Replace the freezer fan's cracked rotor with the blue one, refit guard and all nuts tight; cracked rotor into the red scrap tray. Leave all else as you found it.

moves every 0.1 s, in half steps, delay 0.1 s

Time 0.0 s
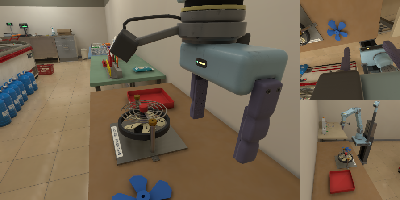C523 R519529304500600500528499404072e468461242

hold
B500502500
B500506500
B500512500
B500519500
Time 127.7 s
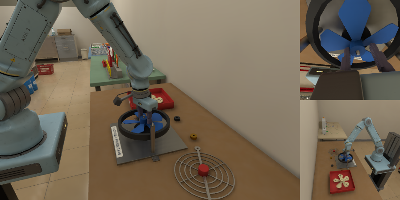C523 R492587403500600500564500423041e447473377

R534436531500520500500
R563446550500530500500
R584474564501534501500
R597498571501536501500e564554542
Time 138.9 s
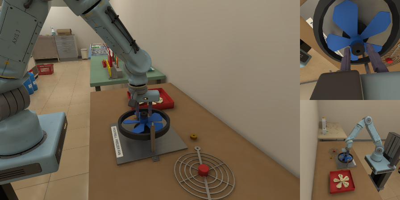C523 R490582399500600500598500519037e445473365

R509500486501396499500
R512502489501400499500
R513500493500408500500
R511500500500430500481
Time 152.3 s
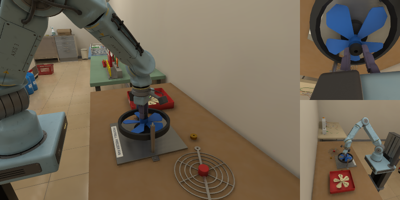C523 R494583397500600500545500590027e450481351

R491500508500602500500e485472552
R493500510500606500500e487476548
R495500513500606500500e491482544
R498500513501606501500e493486542
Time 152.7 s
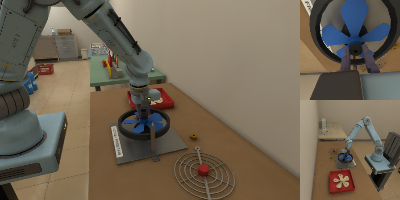C523 R492583399500600500594500534027e447475360

R501500513501610501500e493488542
R504502513500612500500e494490541
R505502512500612500500
R508502512501618501500
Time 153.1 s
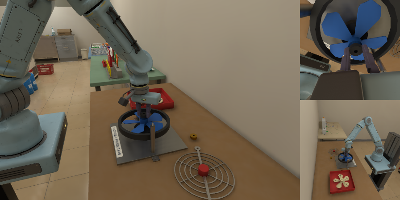C523 R492583402500600500582500443027e445472372

R511502509501616501500
R512502508501616501500
R514502503501620501500
R514502500501618501500
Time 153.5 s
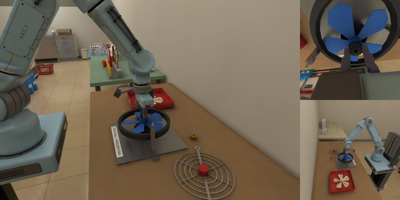C523 R495583403500600500508500400027e444471382

R514502498500618500500
R513502496500616500500
R512502492501616501500e499502525
R509502489500616500500e501502524
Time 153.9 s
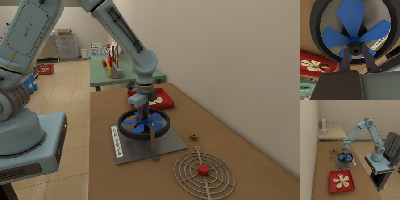C523 R497583402500600500427500431027e444471389

R508502488500618500500
R505502487500618500500
R500502486500618500500
R498502486500618500500
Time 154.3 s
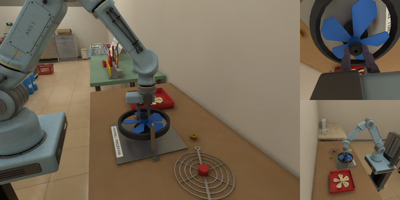C523 R498583400500600500400500502027e444472394

R495502488500618500500
R492502488500616500500
R490502493500608500500
R492502494500594500510
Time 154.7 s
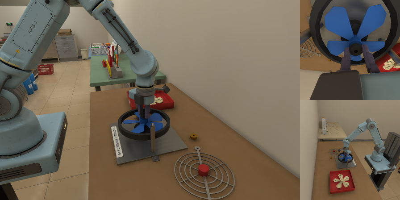C523 R497583397500600500439500579027e442472403

R494502497500556500500
hold
hold
hold
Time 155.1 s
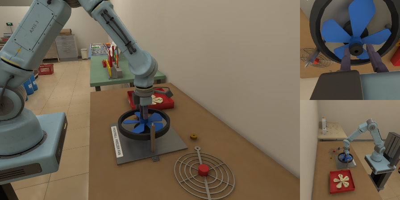C523 R496583396500600500469500595037e441473408

hold
R506500500500460500500e507498475
R513500499500418500500
R517500503501396499500
R514500512500386500500
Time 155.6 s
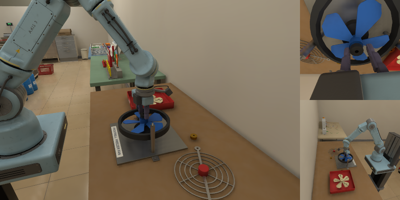C523 R498583396500600500435500576037e442472401

R509500516500382500500
R505500517500382500500
R499500517500384500500
R496498520500382500500
